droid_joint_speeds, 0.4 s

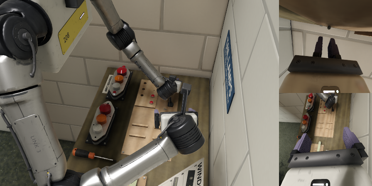R joints 20 30 -27 110 -91 86 -61, 407 -102 379, -21 80 -56, 97 25 -1, 94. L joints 9 22 -41 58 -32 -86 -52, 376 425 49, 14 89 -44, -99 15 0, 19. Torso joints 692. Camera 423 -656 1010, -15 70 -70, 98 20 -1

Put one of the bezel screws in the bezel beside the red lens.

[0.00, 0.00, 0.00, 0.00, 0.00, 0.00, 0.00, 0.00, 0.02, -0.01, -0.01, -0.04, -0.01, 0.00, 0.01, 0.80, 0.000]
